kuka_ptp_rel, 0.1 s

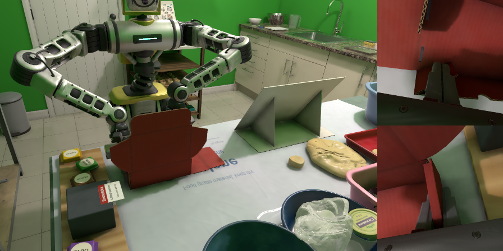R joints 84 44 -124 112 -153 56 -79, 472 -191 24, 58 -1 -82, -2 -100 0, 9. L joints 89 15 -114 99 -100 58 -93, 400 -10 59, 9 -14 -99, -3 -99 14, 0. Torso joints 418. Base. Camera 1172 -316 606, -79 38 -48, 42 91 3

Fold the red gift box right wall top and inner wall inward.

R: GRIP(4.3)
L: PTP_REL {A1 1.78, A2 2.38, A3 1.18, A4 1.06, A5 2.38, A6 1.37, A7 -2.29}
L: GRIP(15.1)
